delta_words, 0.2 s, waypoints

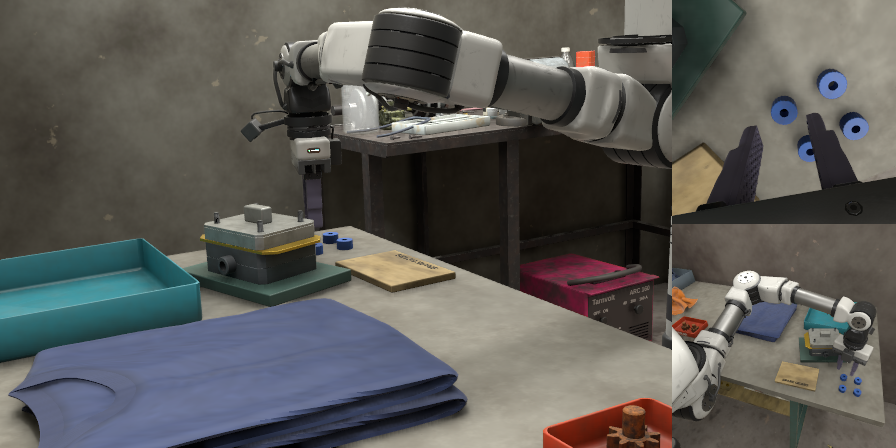R -49 270 1269, -1 100 0, -13 0 99, 37. Base. Camera 328, -1 22 98, 100 6 0

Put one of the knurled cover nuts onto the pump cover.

R down 11 ccw 3 B500500500
